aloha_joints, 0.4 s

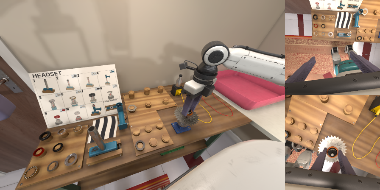R joints 128 87 -115 128 99 -100 37, 315 -372 128, 0 -1 -100, 7 -100 1, 42. L joints 153 36 -104 101 -36 105 -114, 304 154 385, 0 0 -100, 0 -100 0, 128. Torso joints 308. Base. Camera 146 -39 475, 68 -35 -64, -46 -89 0
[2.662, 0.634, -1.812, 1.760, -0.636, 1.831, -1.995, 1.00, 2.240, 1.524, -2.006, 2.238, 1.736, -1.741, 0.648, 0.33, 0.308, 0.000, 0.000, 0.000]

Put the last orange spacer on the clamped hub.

[2.662, 0.634, -1.812, 1.760, -0.636, 1.831, -1.995, 1.00, 2.239, 1.525, -2.007, 2.239, 1.734, -1.740, 0.648, 0.44, 0.308, 0.000, 0.000, 0.000]
